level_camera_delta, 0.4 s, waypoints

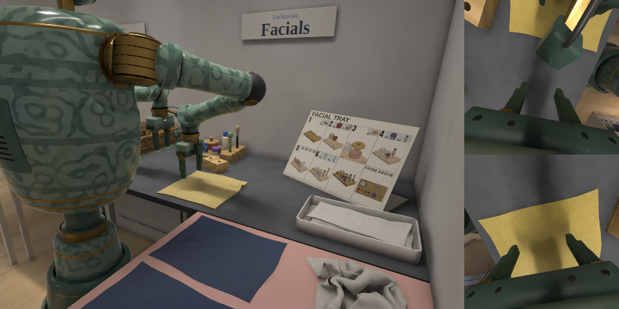R -152 389 983, 0 100 0, 49 0 87, 88. L -281 313 1074, -1 100 1, -49 0 -87, 50. Base. Camera 448, 0 31 95, 100 -1 0

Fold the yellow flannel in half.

R550491473500500501483 L533516474500500500500 B500500500
